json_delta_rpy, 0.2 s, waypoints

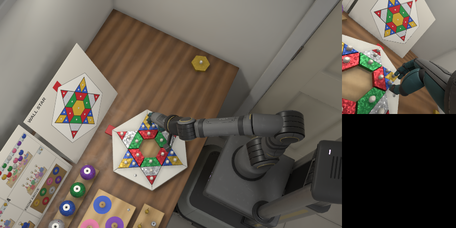R 450 83 79, 3 -3 -100, 95 -30 4, 25, tips 13 21 104, 20 58 105, 6 58 105. Base. Camera 324 559 1461, 7 -37 -93, -90 -43 11

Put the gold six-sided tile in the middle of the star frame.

{"arm": {"position": {"x": -8.1, "y": -74.4, "z": 0.8}, "rotation": {"roll": 0.1, "pitch": 0.6, "yaw": -0.4}, "grip": 0.30, "thumb": {"thumb_x": 0.1, "thumb_y": -0.4, "thumb_z": 0.0}, "index": {"index_x": 0.0, "index_y": 0.1, "index_z": 0.0}, "middle": {"middle_x": 0.0, "middle_y": 0.5, "middle_z": 0.0}}, "base": {"forward": -0.2, "left": 0.1, "turn_left": 0.0}}
